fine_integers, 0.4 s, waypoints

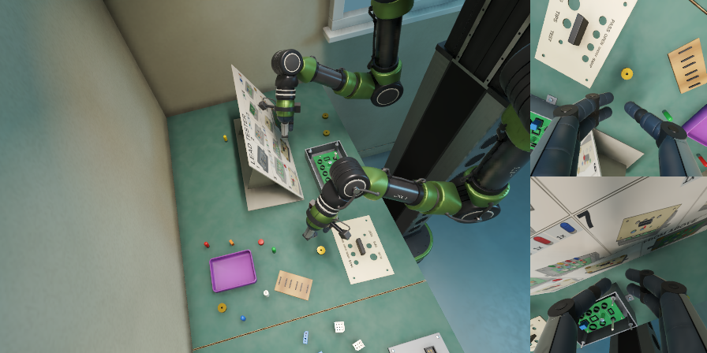R 339 -228 122, 0 0 -100, -50 -86 0, 19, tips 0 -19 145, 12 18 147, -12 18 147. L 399 124 99, -1 -4 -100, 96 28 -2, 15, tips 0 17 146, 12 -15 147, -12 -16 147. Base. Camera 592 390 926, -12 -51 -85, -92 38 -9
33902,-22786,12224,30293,-8203,-36,1948,0,-1871,14533,1152,1774,14671,-1151,1800,14681,39871,12367,9936,18770,24973,-592,1518,0,1667,14567,1152,-1538,14676,-1152,-1583,14713,0,0,0

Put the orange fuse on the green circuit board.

34001,-22859,12153,30287,-8201,-52,1928,0,-1891,14539,1151,1801,14680,-1151,1759,14692,52472,9745,9862,15412,27171,-629,1496,0,1575,14546,1151,-1566,14626,-1152,-1572,14718,-2,9,1
